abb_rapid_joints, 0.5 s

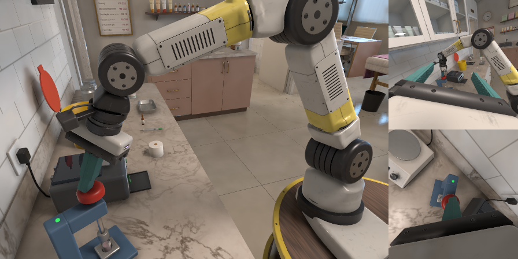R joints -8 23 -10 86 -9 47 127, 715 -207 245, 40 -5 -91, 74 -56 36, 0. L joints 5 -47 -21 134 63 75 63, 287 109 510, 56 -83 -7, -76 -48 -43, 110. Camera 613 219 583, -27 -83 -48, -95 31 0
T_ROB_R: MoveAbsJ [-7.5,23.3,-10.0,85.8,-9.2,47.4,127.0], vmax, fine, tool0;
T_ROB_R: g_MoveTo 0.0;
T_ROB_L: MoveAbsJ [5.1,-47.0,-20.6,134.3,62.9,75.3,63.2], vmax, fine, tool0;
T_ROB_L: g_MoveTo 110.0;

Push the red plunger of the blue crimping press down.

T_ROB_R: MoveAbsJ [-7.5,22.8,-9.7,77.5,-7.5,57.7,125.4], vmax, fine, tool0;
